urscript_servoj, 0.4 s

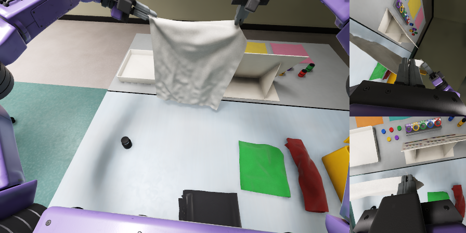R joints 124 13 69 46 -40 -100 61, 690 -146 458, 43 -1 -90, 0 -100 1, 3. L joints 121 32 60 54 9 -72 -129, 692 142 454, 32 -80 -50, 26 -44 86, 6. Torso joints 717. Base. Head 6 54. Camera 123 7 683, 58 6 -81, 10 -100 0
servoj([2.1673, 0.2326, 1.2113, 0.8031, -0.7044, -1.7514, 1.0580]) # right
rq_move(248) # right
servoj([2.1106, 0.5596, 1.0461, 0.9446, 0.1554, -1.2578, -2.2488]) # left
rq_move(238) # left
set_torso([0.717])
set_base([0.000, 0.000, 0.0000])
set_head([0.0996, 0.9502])

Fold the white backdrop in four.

servoj([2.1305, 0.2647, 1.1745, 0.8782, -0.7656, -1.6360, 1.0473]) # right
rq_move(244) # right
servoj([2.0463, 0.5614, 1.0433, 0.9493, 0.1443, -1.1994, -2.3211]) # left
rq_move(255) # left
set_base([0.000, 0.000, -0.0002])
set_head([0.0997, 0.9512])
